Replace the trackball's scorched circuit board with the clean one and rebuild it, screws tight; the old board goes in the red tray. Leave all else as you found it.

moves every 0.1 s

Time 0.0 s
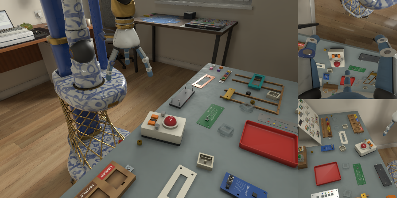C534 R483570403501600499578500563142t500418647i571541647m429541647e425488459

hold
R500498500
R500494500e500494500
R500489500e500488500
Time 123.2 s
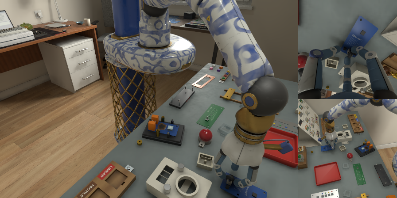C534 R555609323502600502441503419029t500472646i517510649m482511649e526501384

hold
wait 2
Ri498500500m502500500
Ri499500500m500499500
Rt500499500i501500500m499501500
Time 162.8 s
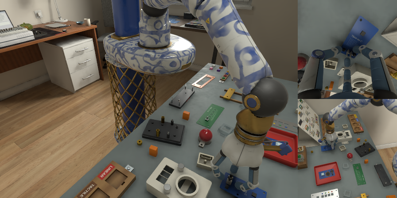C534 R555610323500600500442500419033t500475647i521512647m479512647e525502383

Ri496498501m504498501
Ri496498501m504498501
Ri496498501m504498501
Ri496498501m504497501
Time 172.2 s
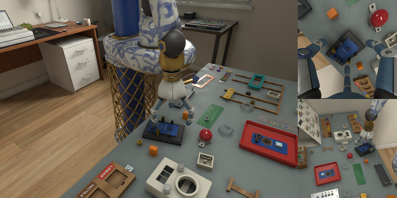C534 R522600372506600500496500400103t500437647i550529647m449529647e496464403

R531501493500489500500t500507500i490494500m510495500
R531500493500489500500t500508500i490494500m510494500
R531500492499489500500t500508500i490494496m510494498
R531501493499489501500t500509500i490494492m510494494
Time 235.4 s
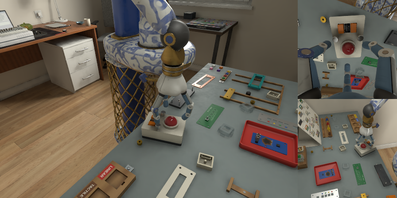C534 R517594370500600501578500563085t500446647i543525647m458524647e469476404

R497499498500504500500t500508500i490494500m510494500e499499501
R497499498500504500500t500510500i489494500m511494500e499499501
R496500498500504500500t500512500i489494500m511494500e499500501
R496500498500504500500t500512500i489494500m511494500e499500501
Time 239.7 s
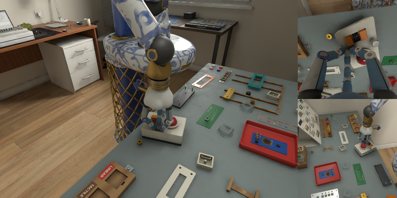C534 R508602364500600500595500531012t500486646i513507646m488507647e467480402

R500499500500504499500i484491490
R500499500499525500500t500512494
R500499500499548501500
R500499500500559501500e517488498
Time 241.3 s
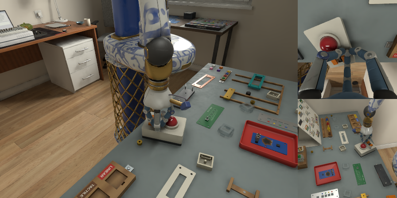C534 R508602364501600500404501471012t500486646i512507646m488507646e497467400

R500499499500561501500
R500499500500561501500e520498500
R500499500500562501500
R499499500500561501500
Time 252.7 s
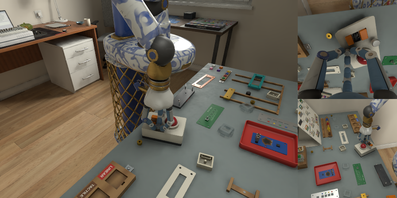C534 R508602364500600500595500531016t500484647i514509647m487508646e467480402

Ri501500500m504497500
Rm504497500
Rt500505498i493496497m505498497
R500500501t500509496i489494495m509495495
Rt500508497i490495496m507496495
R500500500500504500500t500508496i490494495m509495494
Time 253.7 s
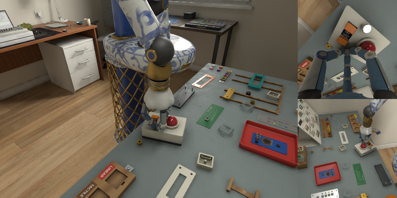C534 R508602364500600500594500465012t500484646i513506646m489506646e471477402

R500499501500562501500t500512494i486492492m514492491e519489498
R500500501500562501500t500513494i485494492m515490490
R500500501500563501500m515489490
R501499501500562501500t500512494
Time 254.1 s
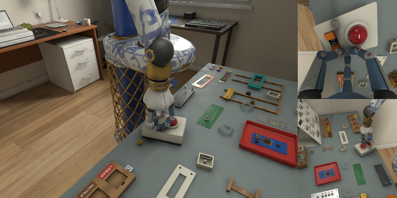C534 R508602364500600500530500405012t500485646i512506646m489507646e480473401

R501499500499562501500e522491499
R501500500499561501500
R501500500500562500500
R502499500500562500500
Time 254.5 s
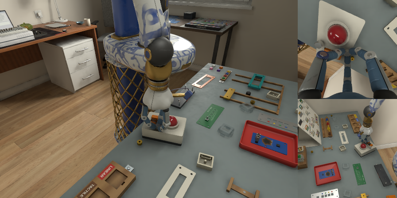C534 R507602364500600500444500417012t500485646i512507646m489507646e489469400

R501499500500562501500m514488490
R502500500500562501500
R501499499499562501500e520496499
R501499499499561501500
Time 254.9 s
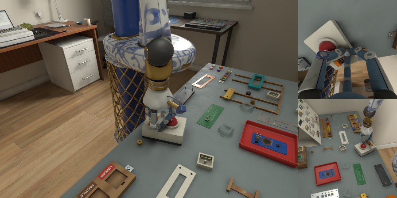C534 R508602364500600500402500481012t500485646i512507646m489507646e498467400

R501499499499561500500m516488489
R501499499500562500500
R501499499500562501500
R501499498500558501500
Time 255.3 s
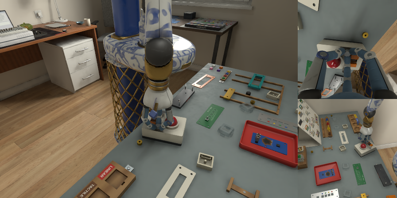C534 R508602364500600500432500573012t500485646i512507646m489507646e507466400

R501499498499537501500e510500501
hold
R500499498500502500500
hold
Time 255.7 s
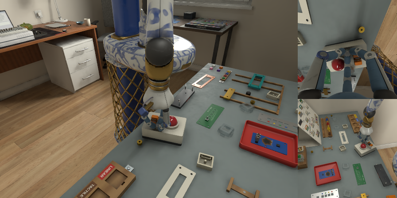C534 R508602364500600500450500586012t500485646i512507646m489507646e509467400

hold
Rt499508496i489494494m511490492
Rt500503499i496498498m504497498
Rt500499500i501500500m499500500
Ri501500500m499500500
Rt500498500i502500500m499500500
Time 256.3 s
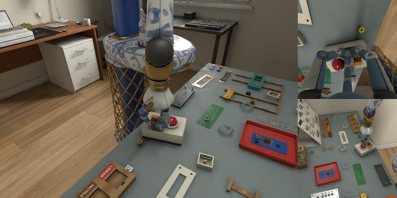C534 R508602364500600500449500586016t500484646i513509647m486509647e509467400

Rt500497500i502500500m499500500
R500500500t500498500m499500499
Rt500500499
R500500500500496500500t500501500m500499499
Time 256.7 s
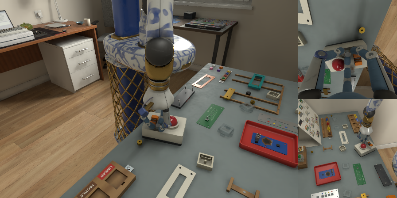C534 R508602364500600500449500586019t500483645i515509647m485509647e509467400

R500498500500475500500
R500496500500452499500
R500497501500441499500m501500500
R500499500500439499500
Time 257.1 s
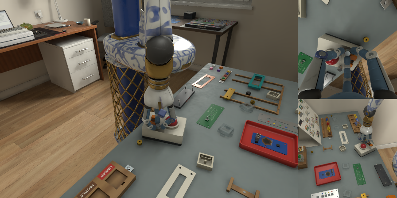C534 R508601364500600500406500534018t500483646i515509647m485508647e504466401

R501500500500438500500i501501500m500501500
R500500500500439500500m499501500e478503500
R500500500500438499500
R500500500501438499500
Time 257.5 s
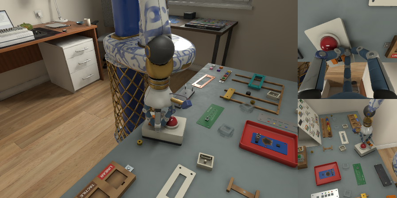C534 R508601364500600500415500448020t500483646i516510647m484509647e496467401

R500500500501438499500t500499500
R500500500500439499500m499500500
R500500500500439499500t500498501e476507502
R501500501500438499500
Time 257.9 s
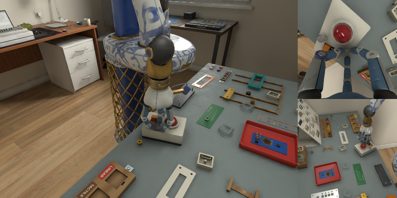C534 R508601364500600500488500401021t500482646i516510647m484509647e487469401

R500500500500439499500
R500500500500438500500e477510501
R500500500500438500500
R500500500500439499500
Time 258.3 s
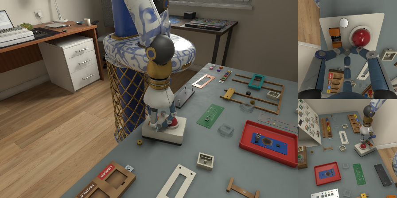C534 R508601364500600500570500429022t500481647i516510647m483509647e477473402

R501500500501439499500
R501500501501439500500e480513501
R501502501500438500500i503499501
R500504500500442499500
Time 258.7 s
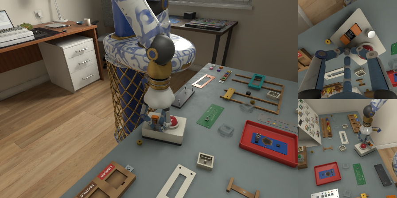C534 R508601364500600500600500510022t500481647i516509647m483509647e469478402

R500503500500463500500i501500500
R500501500500486500500
hold
hold
Rt500503500i497499500m503499500
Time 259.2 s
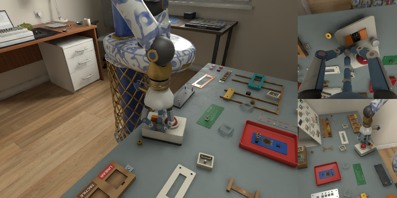C534 R508602364500600500595500532022t500481647i517509647m483509647e467480402

Rt500506500i495498500m505498500
hold
Rt500500499i495497500m505497500
Ri500499500m505497500
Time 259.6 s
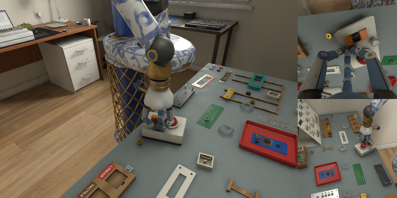C534 R508602364500600500595500531015t500484648i514509647m488508647e467480402

Rt500502499i498498499m501499500
Rt500509497i492495495m506497496
Rt500513495i487493493m510494493
R500500500500504500500i487492493m511493493e499501500
R500500500500525500500e504497500
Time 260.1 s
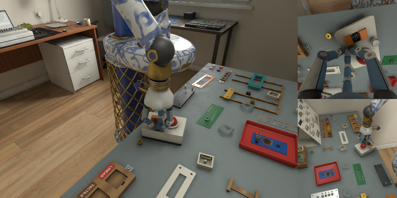C534 R508602364500600500595500531012t500485647i512508647m490507646e467481402

R500500500500547501500
R500500501500559501500t500512495i487491493m511493493e517488498
R500499501499562501500t500513494i486490492m512492492
R500500501499562500500t500514493i485490491m514491491e518489499
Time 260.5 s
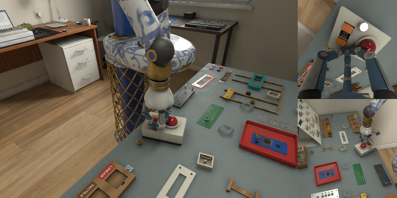C534 R508602364500600500589500455012t500485647i512507647m489507646e473476402

R501500501500563500500t500515493i483490489m515490490
R501500501500562501500i484489490
R501500500500562501500t500514493
R501499500500562501500e521491498
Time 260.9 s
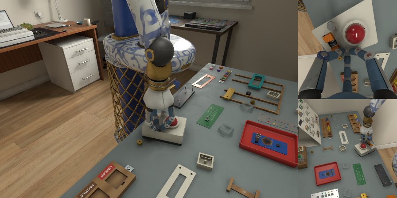C534 R508602364500600500519500402012t500485647i511508647m489506646e482472401

R501499500500562501500
R501500500500562501500
R502499500499561500500
R502499500499562500500i486488490e521494500
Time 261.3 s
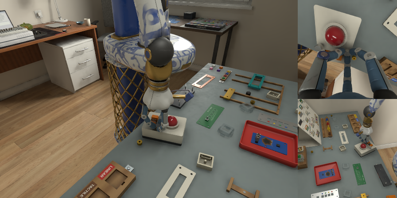C534 R508602364500600500435500424012t500485647i511508647m489507646e491468400

R501500500500561501500
R501499500500562501500
R501499499500562501500
R501499499500561500500
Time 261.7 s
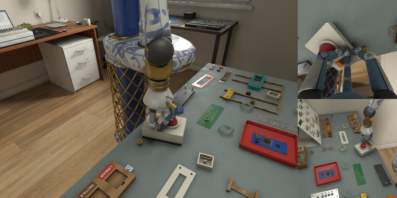C534 R508602364500600500400500503012t500485647i511508647m489507646e500467400

R501499499499562501500e518498500
R501499499499562501500
R501499498500558501500
R500499498500537500500i486486490
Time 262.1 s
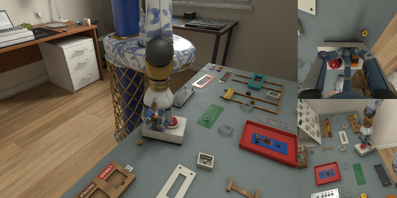C534 R508602364500600500439500579012t500485647i511509647m489507646e508467400

R500499498500514500500
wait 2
Rt500507497i492493495m508494495
Rt500499500i499500500m501500500
Ri501500500m499500500
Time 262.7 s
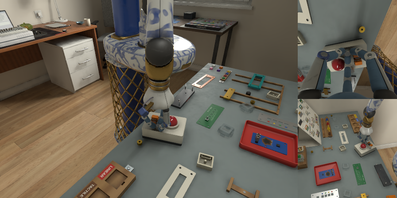C534 R508602364500600500449500586013t500485647i512509647m488508647e509467400

Rt500498500i501500500m499500500
Rt500498499i502500499m499500499
Rt500497500i502501499m499500499
Ri503501500m498500499
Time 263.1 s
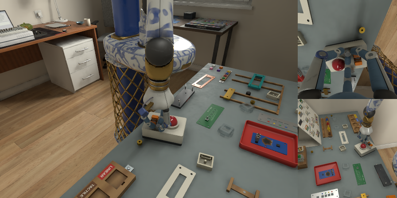C534 R508602364500600500449500586018t500482646i514510647m486510647e509467400

Ri502501500
R500499500500487500500
R500497501500463500500
R500497501500445500500i501499500
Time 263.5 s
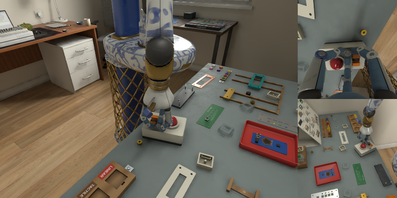C534 R508602364500600500430500571021t500481647i516511647m484509646e507466400

R500498500500439499500m499500500
R500499500500439499500e476501501
R500500500500439499500
R500500500500438499500
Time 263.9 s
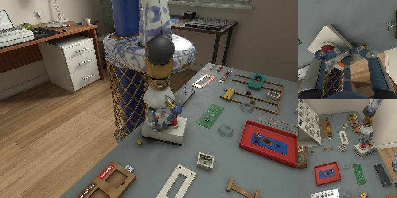C534 R508601364500600500400500491022t500481647i516510647m484509646e499466401

R500500500500438500500
R500500500500438500500e477505501
R500500501501439499500
R500500500501439499500
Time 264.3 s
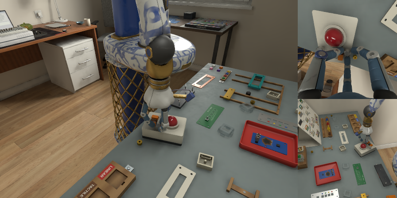C534 R508601364500600500446500416022t500481647i516510647m484509646e489468401

R501500500500439499500
R501500500500439499500e477509501
R500500500500438499500
R500500500500439500500e477511501
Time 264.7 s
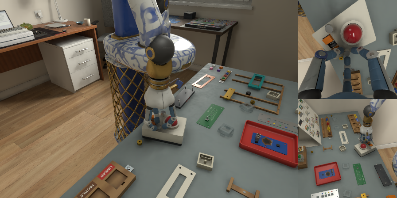C534 R508601364500600500532500405022t500481647i516510647m484509646e480472401

R501500500500439500500
R500500500500438500500
R500500500501438499500e480513502
R501502502501438500500i504498501
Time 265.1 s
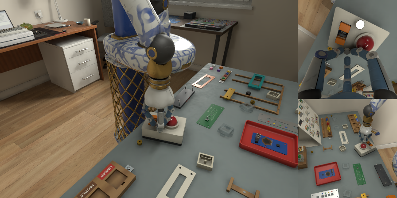C534 R508601364500600500594500467021t500481647i514510646m484509646e471477402

R501504501500439500500e482515500
R501503500500451500500i501500500
R499501500500475499500
R500500500
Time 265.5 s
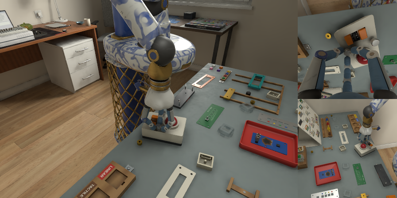C534 R508602364500600500595500531022t500481647i517509647m484509646e466481402

hold
hold
Rt500505500i496498500m504498500
hold
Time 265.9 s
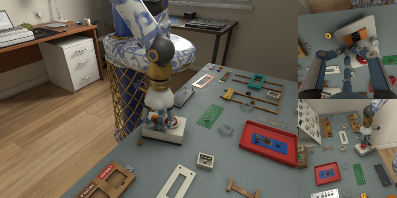C534 R508602364500600500595500532019t500482647i515509647m485509647e466481402

Rt500501500i496498500m504498500
Ri496497500m504498500
Ri500500499m504498500
Ri500500499m504497500
Rt500505498i495497498m503498498
Rt500509496i489494495m508496495
Rt500511495i486492493m511494493
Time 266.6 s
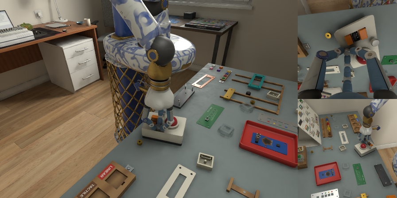C534 R508602364500600500595500532014t500483647i513507647m489506647e466481402

hold
R500500500500513501500i488493494
R500500500500537501500
R500500500500555501500e514489499
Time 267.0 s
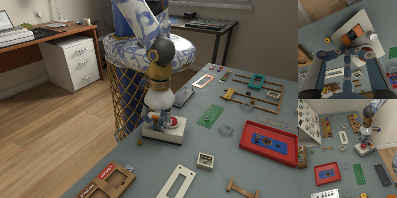C534 R508602364500600500600500508012t500483647i512507646m489506646e468480402

R499500500500561500500t500511495i487492493m512493493
R499500501500562500500t500513494i486491492m514492491
R500500501500562501500t500514494i484491491m515490490e520488498
R500500501500562501500t500513494i483493490
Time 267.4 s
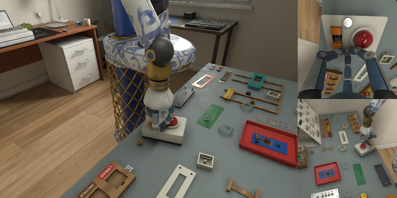C534 R508602364501600500569500428012t500484646i512506646m490508646e475475401

R500500501500563501500
R501500501500562501500m515488490e523490498
R501500501500562501500
R501500501500562501500
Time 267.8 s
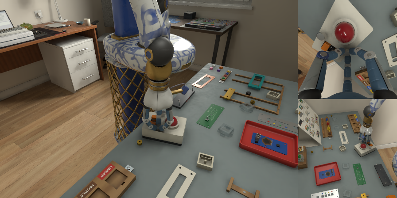C534 R508602364500600500475500403012t500485646i512506646m489507646e484471401

R501500501500562501500e522493498
R501500501500562501500
R501500500500561500500
R501500500500562500500
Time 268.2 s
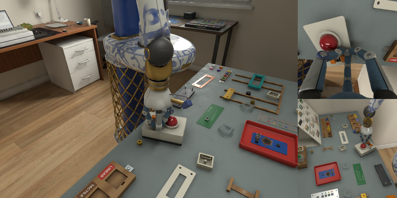C534 R508602364500600500408501460012t500485646i512506646m489507647e494468400

R501500500500562501500
R502500500500561501500t500512494i483493490m515488489e521497500
R502500499500561501500
R501500499500562501500
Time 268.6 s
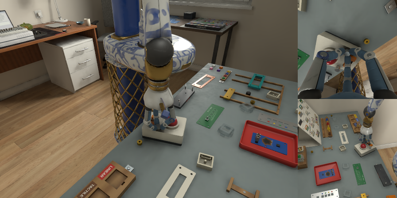C534 R508602364500600500411500546012t500485646i511507646m489507647e502467400

R501500499499562501500
R501500499499548501500e514499500
R501499499500524500500
hold
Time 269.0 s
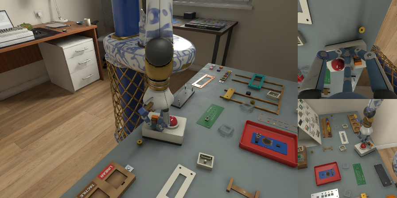C534 R508602364500600500449500586012t500485646i511508646m488507647e508467400

R500500499500500500500
hold
Rt500505498i492495496m509493495
Rt500501500i500500501m501500500
Rt500499500i501501500m499500500
Rt500498500i501501500m499500500
Rt500498499i502501499m499500499
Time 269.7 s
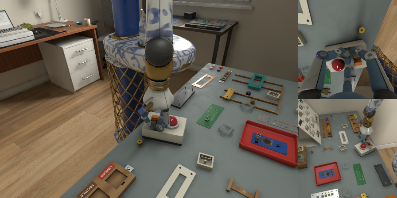C534 R508602364500600500449500586016t500483646i512509647m486509647e508467400

Rt500497499m499500499
Rt500499500
Ri501500500
R500499500500487500500
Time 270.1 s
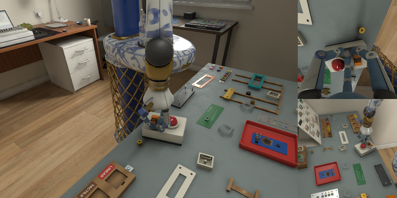C534 R508602364500600500448500585019t500482646i514510646m485509647e508467400

R501497500500463500500
R500496500500445500500
R500498500500438499500
R500499500500438499500i502500500m499501500
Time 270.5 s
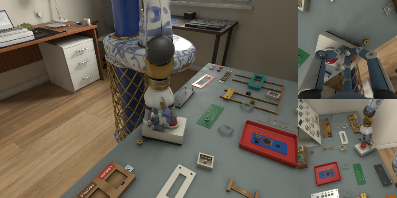C534 R508601364500600500403500524019t500482646i514510646m485509646e503466401

R500500500500438499500t500499500e477503500
R500500501501438500500m499500500
R500500500501439500500m499500500
R501500500500439499500i501500500e476506501
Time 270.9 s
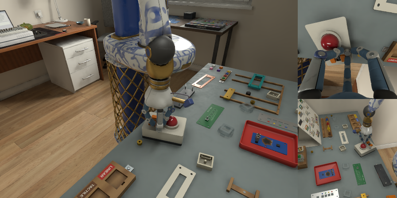C534 R508601364500600500421500438021t500481646i516510646m484510647e494467401

R500500500500439499500
R499500500500438499500
R501500500501439499500e475509501
R501500500501439499500
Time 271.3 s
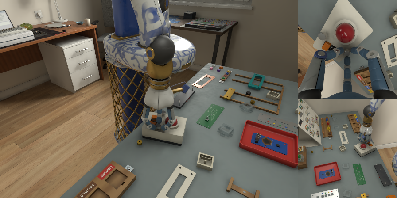C534 R508601364500600500499500400022t500481646i516510646m484510647e484470401

R500500500500439499500
R500500500500439499500e478510502
R501500500500439500500
R500500500500439500500e478512502
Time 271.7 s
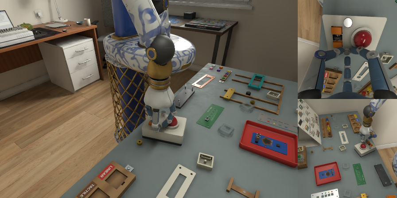C534 R508601364500600500570500429022t500481646i516510646m484510647e475474402

R501500500500438499500
R500502501501438499500
R501504501500438500500i504500501e484514500
R501503500500452500500i501500501
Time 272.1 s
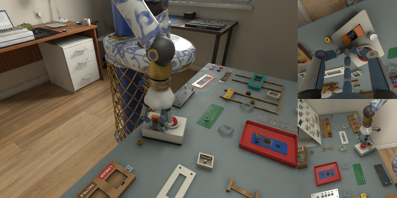C534 R508602364500600500598500520022t500481646i517509646m484510647e467480402

R500501500500475500500
hold
hold
hold
Rt500504500i495497499m504497500
